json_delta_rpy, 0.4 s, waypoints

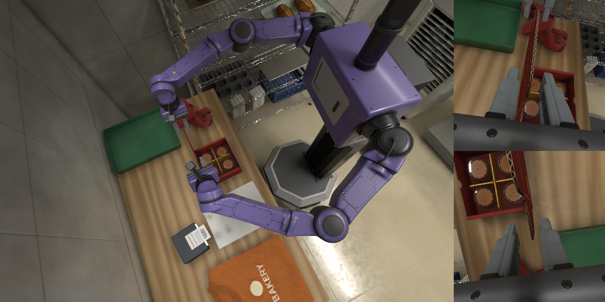R 665 -108 232, -5 34 -94, 99 16 1, 28. L 637 73 275, 13 -81 -57, -99 -16 0, 28. Base. Camera 555 398 1083, -4 -39 -92, -96 27 -7

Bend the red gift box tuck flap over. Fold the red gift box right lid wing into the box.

{"right": {"position": {"x": -1.9, "y": 13.5, "z": -38.2}, "rotation": {"roll": 0.0, "pitch": 0.2, "yaw": 0.0}}, "left": {"position": {"x": 1.3, "y": -14.8, "z": -10.2}, "rotation": {"roll": 0.0, "pitch": -0.1, "yaw": 0.1}}}
